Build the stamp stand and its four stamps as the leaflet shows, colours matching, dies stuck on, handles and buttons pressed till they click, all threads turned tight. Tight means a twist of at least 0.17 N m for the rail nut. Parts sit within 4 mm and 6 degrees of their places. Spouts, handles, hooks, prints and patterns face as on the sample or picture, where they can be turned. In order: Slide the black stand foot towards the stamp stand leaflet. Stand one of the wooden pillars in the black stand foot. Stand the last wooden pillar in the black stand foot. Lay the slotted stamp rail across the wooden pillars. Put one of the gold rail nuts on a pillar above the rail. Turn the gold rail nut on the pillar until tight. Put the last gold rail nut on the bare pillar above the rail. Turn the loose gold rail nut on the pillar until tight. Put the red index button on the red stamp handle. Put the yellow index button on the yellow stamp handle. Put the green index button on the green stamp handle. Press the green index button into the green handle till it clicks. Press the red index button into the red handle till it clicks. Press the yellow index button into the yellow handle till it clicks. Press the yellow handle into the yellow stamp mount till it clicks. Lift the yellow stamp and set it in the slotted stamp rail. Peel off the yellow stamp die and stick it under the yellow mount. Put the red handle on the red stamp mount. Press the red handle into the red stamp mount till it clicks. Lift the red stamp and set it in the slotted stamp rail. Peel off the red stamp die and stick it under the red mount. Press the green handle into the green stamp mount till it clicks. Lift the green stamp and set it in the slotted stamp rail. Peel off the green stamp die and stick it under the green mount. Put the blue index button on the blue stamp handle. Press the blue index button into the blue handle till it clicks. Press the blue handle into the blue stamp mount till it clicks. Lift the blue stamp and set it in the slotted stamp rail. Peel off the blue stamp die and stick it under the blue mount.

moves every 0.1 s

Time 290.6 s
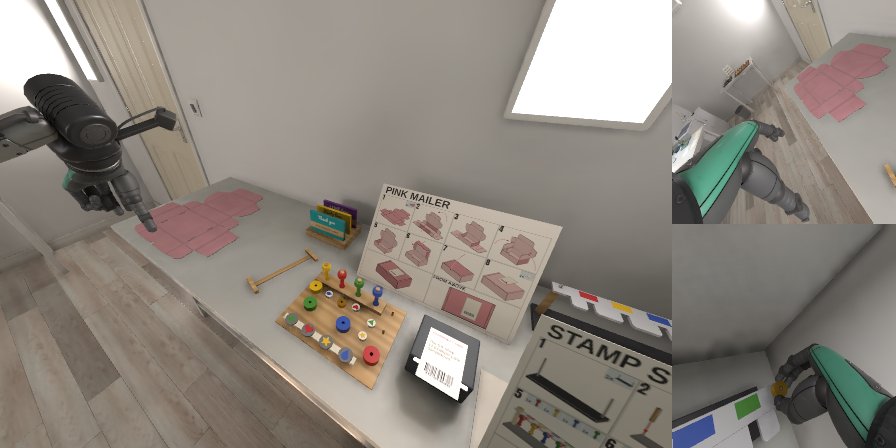C536 R690610303501600500599499512015t511531623i523560625m506560625r490543556l478542551e624539228 L400561340500600501584501445096t515512623i524394624m506393625r490460566l479461559e373533258 E509531

R500499500500518501500
R500499500500514500500
R499499500499508500500t511532486m500484492
hold
hold
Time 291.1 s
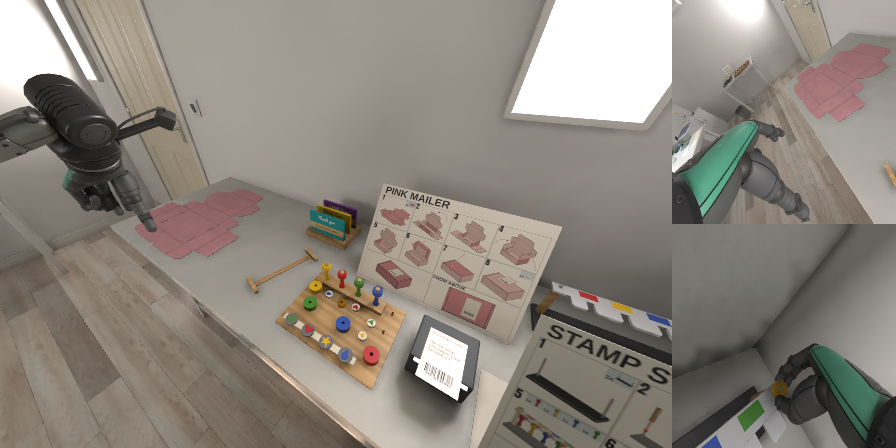C536 R690610303500600500600500492014t511531623i523560625m507560625r490543556l478542551e623539233 L400561340500600501584501445096t515512623i524394624m506393625r490460566l479461559e373533258 E509531

Rt510525491i498487495m498488494
Rt503509498i499496499m499496499
Rt500499500i500501500m500501500
Rt500499500
R500500500t500498500i500501500m500501500
Rt500498500i499502500m500501500
Rt501495500i499506500m500506500r500499501l500499501
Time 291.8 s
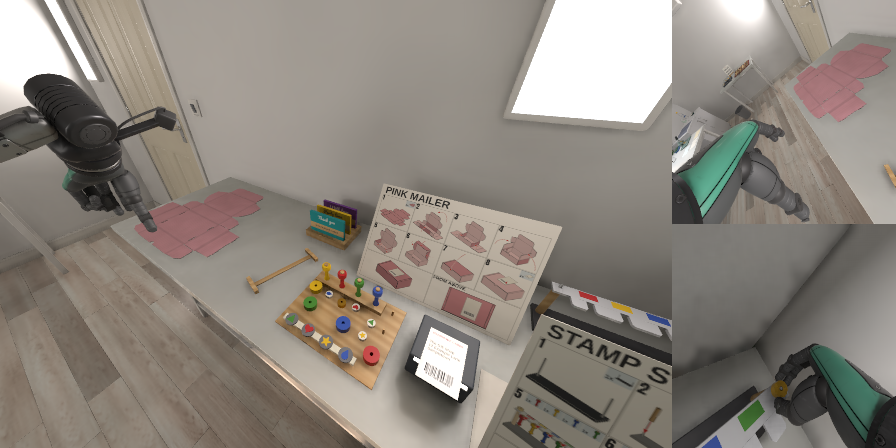C536 R690610303500600500600500492020t510528624i523563626m507563626r490543556l478542551e623539233 L400561340500600501584501445096t515512623i524394624m506393625r490460566l479461559e373533258 E509531

Rt503493500i500509499m500510499r500499502l501498503
Rt504495501i501507500m500508500r500498506l501498505
Rm499503500r500499504
R500500500500499500500r500497504
R500499500500494500500t501501500r500498503l500500502
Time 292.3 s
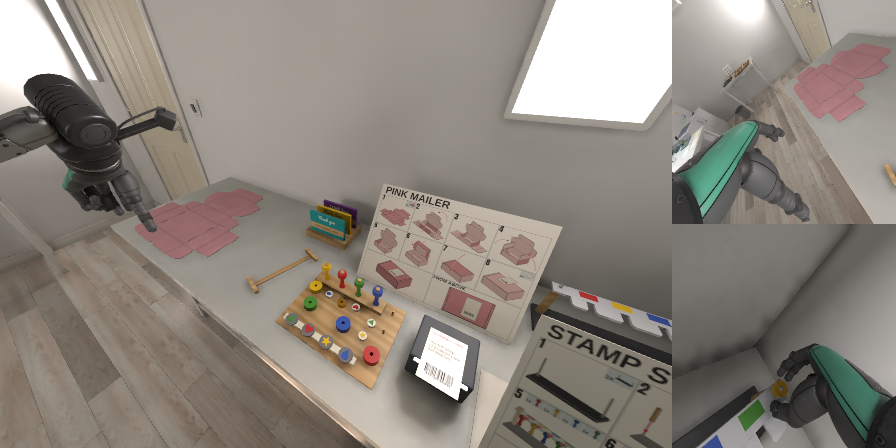C536 R690610303500600500600500493035t514521624i524572625m506572625r490540562l479539556e623539233 L400561340500600501584501445096t515512623i524394624m506393625r490460566l479461559e373533258 E509531

R500499500500487500500t502501500r500499503
R500499499501474500500l500500502
R500499499501463500500l500500502
R500499499501458499500r500501501
R500499499500458499500
